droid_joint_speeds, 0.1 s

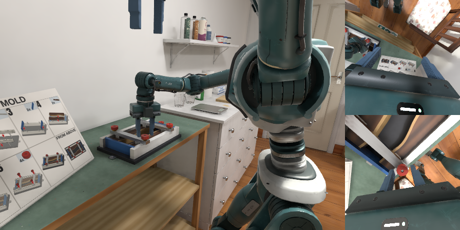R joints 69 17 -73 89 -110 100 114, 464 -32 938, 0 0 -100, -73 -69 0, 43. L joints -11 136 47 101 -38 103 -138, 332 252 1308, 0 0 -100, 0 100 0, 110. Torso joints 430. Base. Camera 125 728 1262, 28 -92 -28, -95 -30 4

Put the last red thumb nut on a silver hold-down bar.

[0.20, 0.47, 0.10, 0.23, 0.27, 0.11, -1.12, 0.61, 0.00, -0.01, 0.00, 0.00, 0.00, 0.00, 0.00, 0.00, 0.000, 0.000, 0.000, 0.00]
